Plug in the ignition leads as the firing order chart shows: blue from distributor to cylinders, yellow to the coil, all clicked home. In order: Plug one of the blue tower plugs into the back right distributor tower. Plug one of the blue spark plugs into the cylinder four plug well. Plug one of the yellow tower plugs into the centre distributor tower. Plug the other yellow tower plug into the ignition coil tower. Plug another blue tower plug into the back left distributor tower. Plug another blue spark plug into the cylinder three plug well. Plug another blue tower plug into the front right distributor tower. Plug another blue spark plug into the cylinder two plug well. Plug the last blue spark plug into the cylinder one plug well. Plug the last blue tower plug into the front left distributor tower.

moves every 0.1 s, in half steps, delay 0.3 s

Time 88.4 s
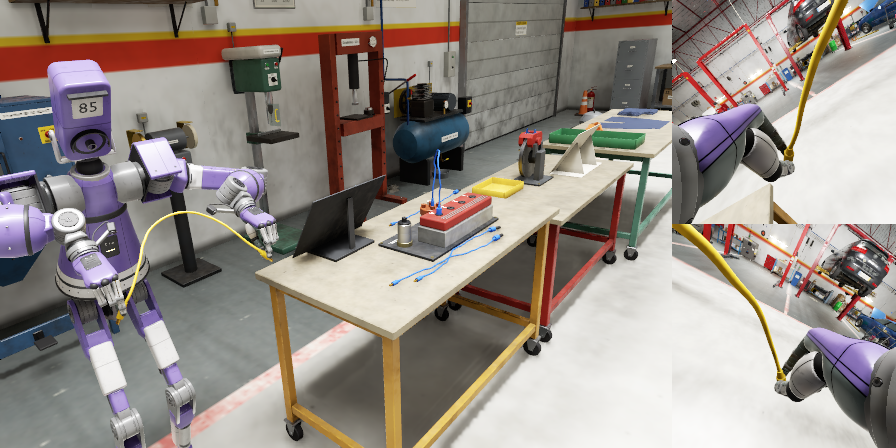C521 R374633477520598495562483424001t515537624i515561626m507545563r490538558e279580469 L447633542523593472431536563004t514469624i516445625m507455562r490462558e421610646

B573483524
B572483523
B570483522
B569483522
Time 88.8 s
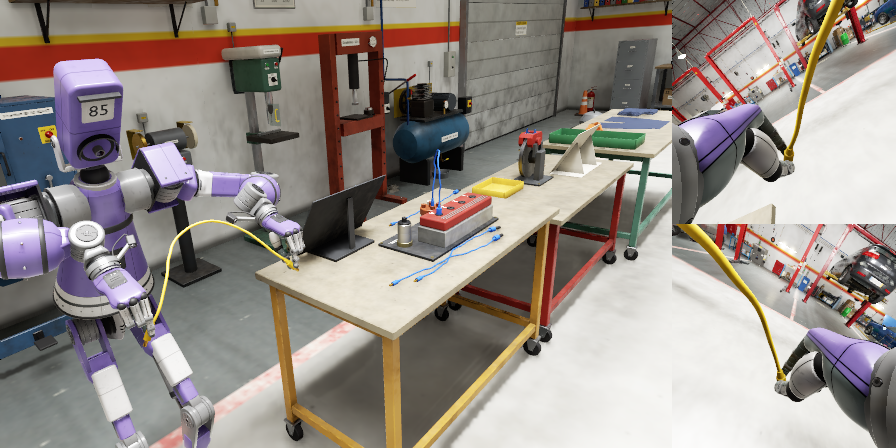C521 R399633454521598496568483428001t515537624i515561626m507545563r490538558e305580439 L466633524525593473427536557004t514469624i516445625m507455562r490462558e433610626

B567484522
B566485522
B565485521
B563485520
